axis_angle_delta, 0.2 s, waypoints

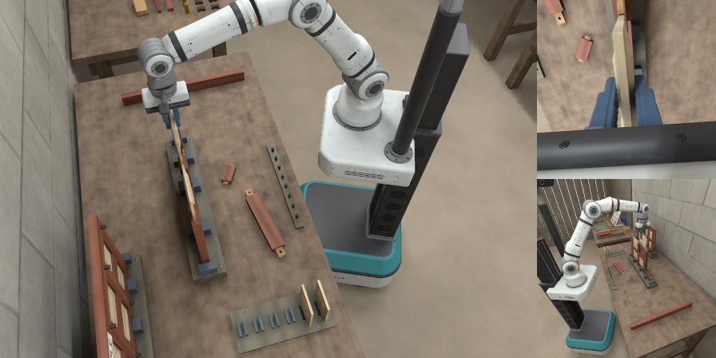R 568 323 381, 0 0 -100, 91 42 0, 15. Base. Camera 177 1111 1334, 9 -56 -82, -99 -16 0

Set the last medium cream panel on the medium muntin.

position: 0.0 0.0 -0.5; gripper: 0.9
base: 0.1 0.0 0.0
